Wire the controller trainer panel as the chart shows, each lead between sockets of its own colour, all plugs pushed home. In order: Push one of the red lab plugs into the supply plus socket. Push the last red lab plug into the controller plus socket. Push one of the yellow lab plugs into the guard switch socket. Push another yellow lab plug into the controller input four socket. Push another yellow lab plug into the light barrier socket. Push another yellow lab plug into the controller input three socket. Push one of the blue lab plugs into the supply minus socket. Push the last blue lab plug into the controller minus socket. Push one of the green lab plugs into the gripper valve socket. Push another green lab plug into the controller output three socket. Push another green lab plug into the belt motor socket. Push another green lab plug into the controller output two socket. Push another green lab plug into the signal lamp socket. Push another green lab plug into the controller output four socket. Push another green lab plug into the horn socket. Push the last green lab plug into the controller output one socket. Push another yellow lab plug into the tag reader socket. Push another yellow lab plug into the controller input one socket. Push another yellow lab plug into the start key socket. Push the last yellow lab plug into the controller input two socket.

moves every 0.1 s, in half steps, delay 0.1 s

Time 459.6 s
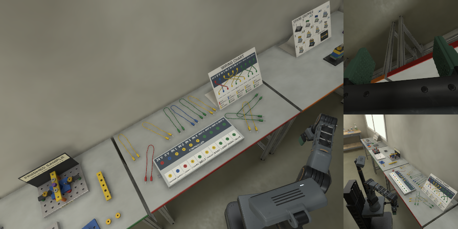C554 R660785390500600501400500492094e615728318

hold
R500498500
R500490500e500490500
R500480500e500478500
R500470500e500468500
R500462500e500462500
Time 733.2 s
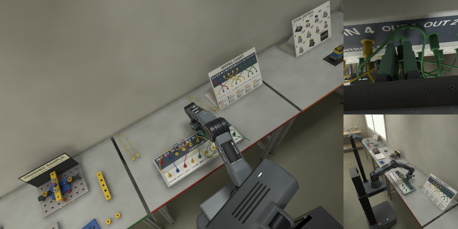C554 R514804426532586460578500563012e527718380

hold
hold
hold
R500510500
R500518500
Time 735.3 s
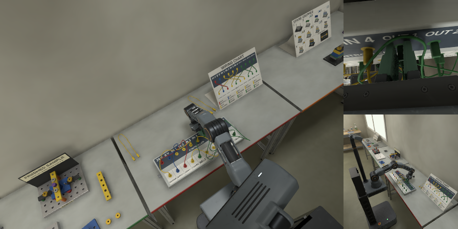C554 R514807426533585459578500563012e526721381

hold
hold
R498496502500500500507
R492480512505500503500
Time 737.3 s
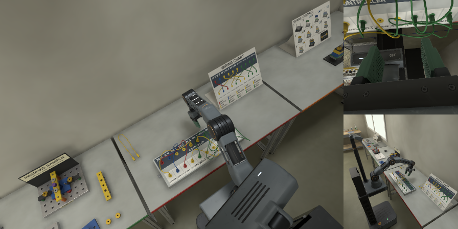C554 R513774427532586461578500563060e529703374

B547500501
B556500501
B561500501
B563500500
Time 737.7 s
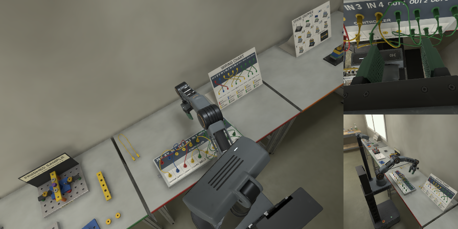C554 R502774445532586461578500563060e519703389

B560500501
B553500501
B542500500
B529500500
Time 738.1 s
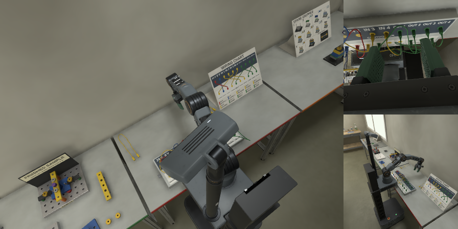C554 R489774465532586460578500563060e506704410

B514500500
hold
hold
hold
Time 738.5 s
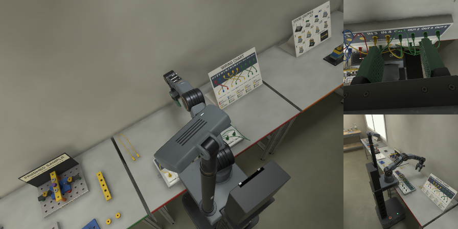C554 R486774469532586460578500563060e502704416

hold
R504502501496494501500
R510502500491486504500
R517506503481474506500
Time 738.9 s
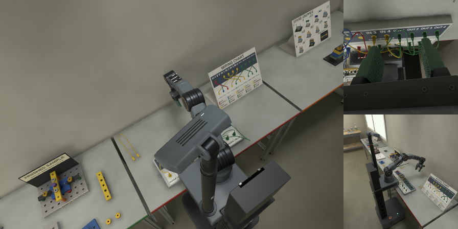C554 R486774470533585460576502565060e502704416

R523508503473464508500
R527512505466456511500
R529512504464456513500
R531512504462456516500
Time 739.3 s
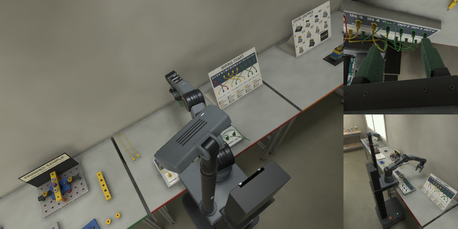C554 R491776470539579453555521581060e502708420

R531512504463458518500
R531512504463458520500
R529512504464458522500
R529510504464458524500
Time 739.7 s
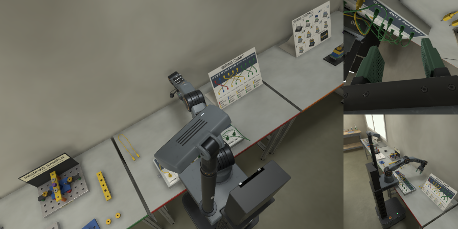C554 R498779471545571446524549584060e503714423

R529512504464458526500
R531512504466458525500
R529512504467460527500
R529512504467460527500
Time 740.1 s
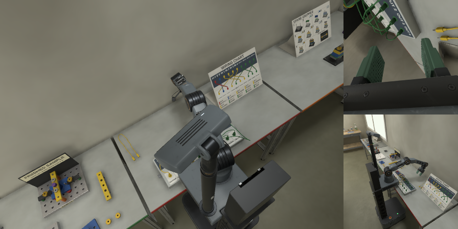C554 R504781472549566443489570571060e505718425

R530514506465460528500
R530514506465460528500
R530512506465462530500
R532512506465462530500
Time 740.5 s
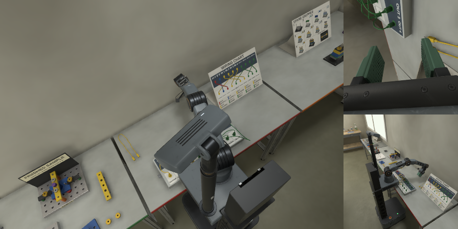C554 R510784473553562442456578544060e507721427

R530512506465462530500
R530512506465462530500
R530512506463464530500
R530514506463464528500
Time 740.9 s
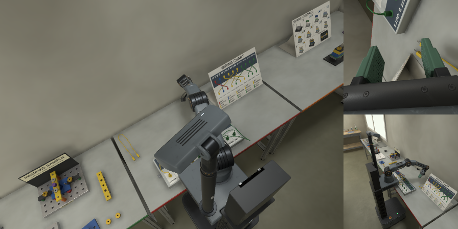C554 R517786474556559442432573509060e509723429

R530514506463464528500
R527512505463464530500
R529512504463464530500
R530514506463464530500
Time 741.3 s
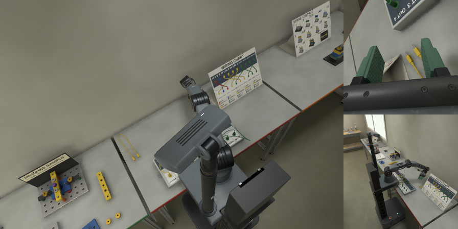C554 R523789476559556441421554472060e511726430

R530514506461464530500
R530516506461466530500
R528520507463468530500
R526534507465470528500
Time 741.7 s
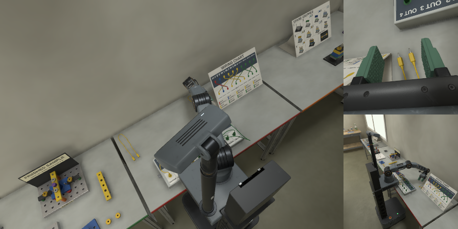C554 R529792477562553442423525441060e513728431

R524544505470472524500
R517550503479480517500
R508544500489490508500
R504530499496496503500
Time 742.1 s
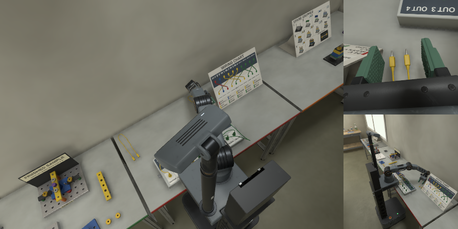C554 R534801478564551443433501426060e515735433

hold
hold
hold
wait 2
R498500500
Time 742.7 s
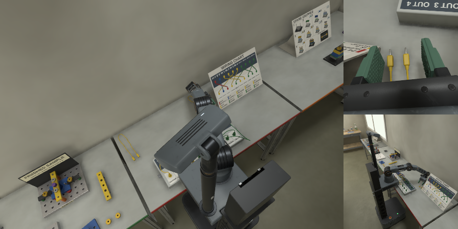C554 R534804478564552443433500425060e515737433

hold
R498500500
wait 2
R498512500500502500461
R498526500500504500500
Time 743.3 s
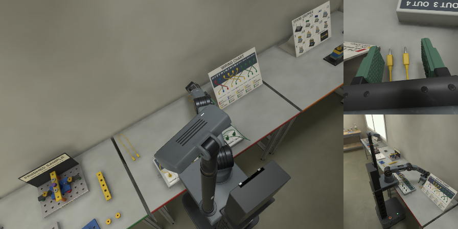C554 R534804478564552443433500426060e515738433

R496532499500506500500
R496532499500506500500
R498532498
R500534500
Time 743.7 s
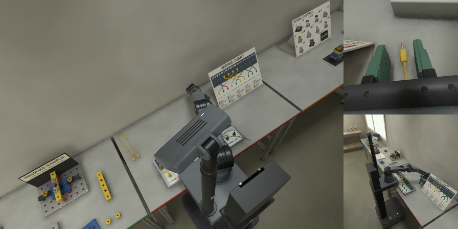C554 R533811478562552440430500428034e515744434

R500528500
R500520500
R500510500
hold
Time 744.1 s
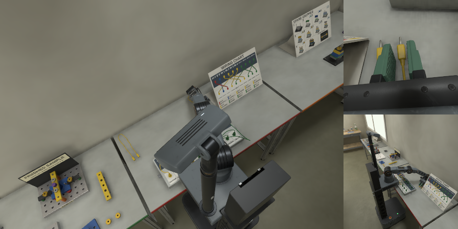C554 R533816478562551440430500428021e515750434

hold
hold
R500500500500500500479
hold
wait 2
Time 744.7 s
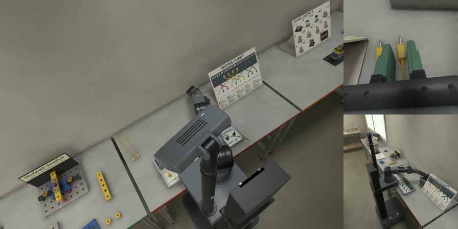C554 R533816478562552440430500428018e515751434

hold
hold
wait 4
R500486500
R500468500
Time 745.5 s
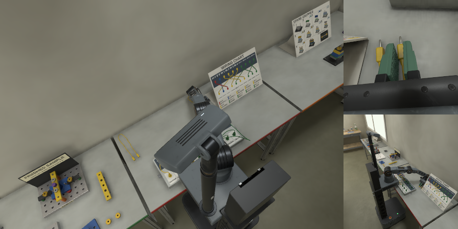C554 R533816478562552440430500428012e515751434

R500440502
R502414500
R506384499504502501500
R512364498509502502500
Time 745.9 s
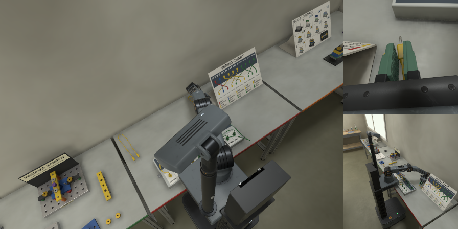C554 R533805478562552441431500428012e515740434

R518356498517500505500
R522356498528496509500
R524356499539492512500
R525358501548488517500
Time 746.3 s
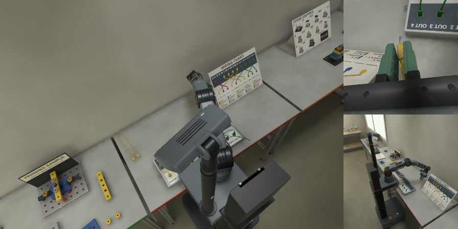C554 R536776477560561448431507428012e518712426

R525360503557484517500
R526360505561484518500
R524360505562486516500
R524360505562488512500
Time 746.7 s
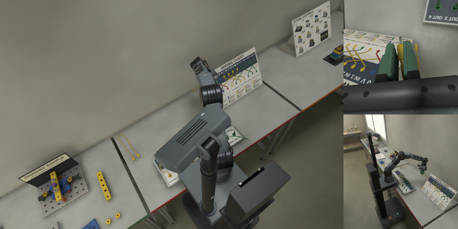C554 R542746477555582483436528428012e523685405

R526360505561488508500
R523360503558488506500
R521362504557490507500
R517370505552492504500
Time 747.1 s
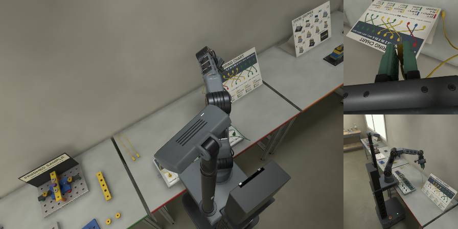C554 R547717478549584525440553440012e527673382

R506394509539494502500
R490422512525494501500
R473458518512494500500
R459482521506490501500
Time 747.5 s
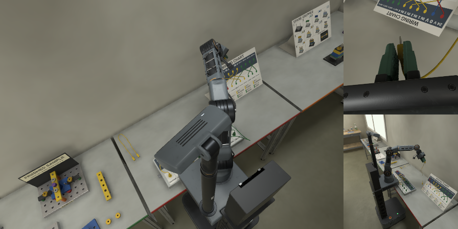C554 R548694479545574550441567455012e528670371

R446498525503484504500
R437504529500478508500
R433508532499472516500
R433510532500466522500
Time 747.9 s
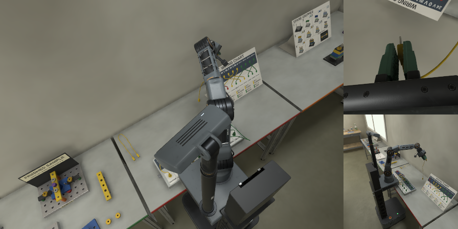C554 R538692484537573557444567450012e527671374

R433508532501462526500
R431508531504460528500
R429508531506460529500
R428506529510458531500
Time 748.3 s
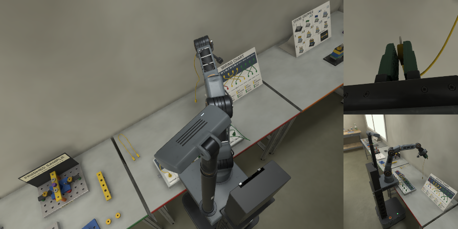C554 R523694491509577563448558437012e527671377

R432504526513460532500
R439510521515464534500
R448528507513472534500
R457548488509478533500
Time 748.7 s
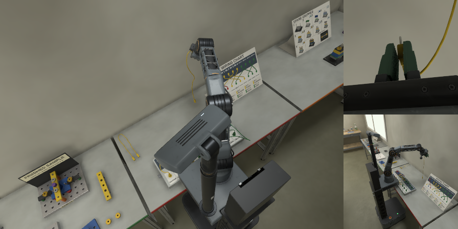C554 R509696497474569567455553428012e527672380

R468576464502484532500
R477598448494488532500
R480612433490494531500
R480618424489500527500
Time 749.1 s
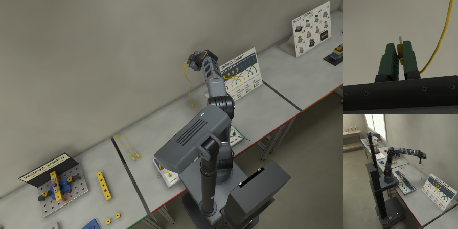C554 R502710491451559564453545424012e528671375

R481618416490506520500
R482614414489510517500
R484612411487512509500
R484614411484512501500
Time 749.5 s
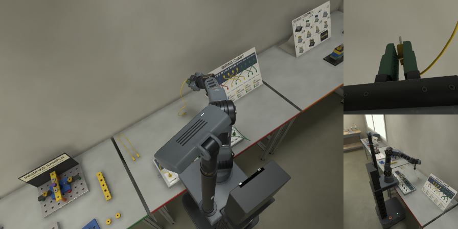C554 R498734475444554562444531423012e528669368

R486616411481510496500
R487610417480508492500
R493570446486504493500
R498526480
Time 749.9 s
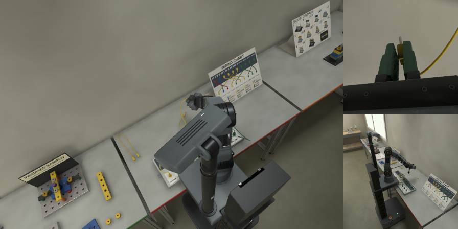C554 R495758457449562560438522424012e527669366

R500504498
hold
hold
hold
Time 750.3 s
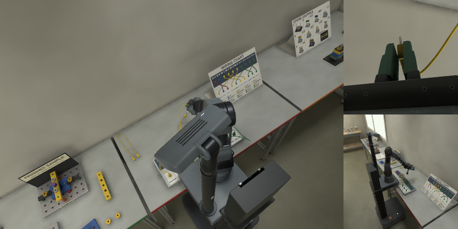C554 R494762454451565558439521424012e527669366

hold
B496500500
B486500500
B471500501
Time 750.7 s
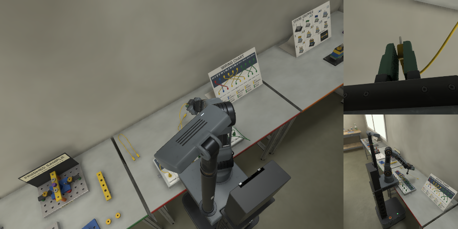C554 R494762454451565558439521424012e527669366

B457500501
B447500500
B441500500
B438500500
